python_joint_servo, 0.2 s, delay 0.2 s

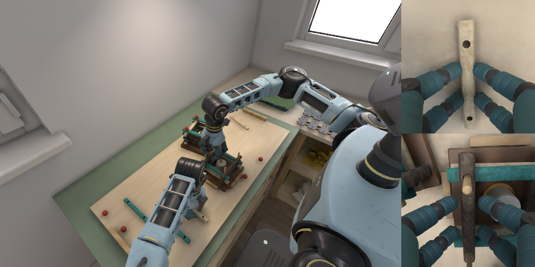R joints 100 20 -97 92 -81 86 72, 464 -28 96, 0 0 -100, -100 2 0, 20, tips 19 -18 131, 19 18 131, -19 18 131, -19 -18 131. L joints 90 54 -98 122 -94 83 -22, 396 171 30, 0 0 -100, -1 -100 0, 8, tips 19 12 131, 19 -13 131, -19 -11 131, -19 13 131. Torso joints 552. Base. Camera 174 390 681, 47 -56 -69, -77 -64 -1
right.servo_j([1.744, 0.357, -1.696, 1.601, -1.410, 1.501, 1.251])
right.gripper.move(0.020)
right.move_thumb(0.019, -0.018, 0.131)
right.move_index(0.019, 0.018, 0.131)
right.move_middle(-0.019, 0.018, 0.131)
right.move_ring(-0.019, -0.018, 0.131)
left.servo_j([1.577, 0.938, -1.708, 2.125, -1.643, 1.454, -0.392])
left.gripper.move(0.008)
left.move_thumb(0.019, 0.012, 0.131)
left.move_index(0.019, -0.013, 0.131)
left.move_middle(-0.019, -0.011, 0.131)
left.move_ring(-0.019, 0.013, 0.131)
torso.move(0.552)
base.move(0.000, 0.000, 0.000)

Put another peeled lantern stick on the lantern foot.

right.servo_j([1.819, 0.393, -1.629, 1.586, -1.340, 1.604, 1.123])
right.move_thumb(0.019, -0.017, 0.131)
left.servo_j([1.612, 0.921, -1.674, 2.121, -1.594, 1.498, -0.384])
left.gripper.move(0.000)
left.move_thumb(0.019, -0.001, 0.125)
left.move_index(0.019, 0.006, 0.122)
left.move_middle(-0.019, 0.006, 0.122)
left.move_ring(-0.019, -0.006, 0.122)
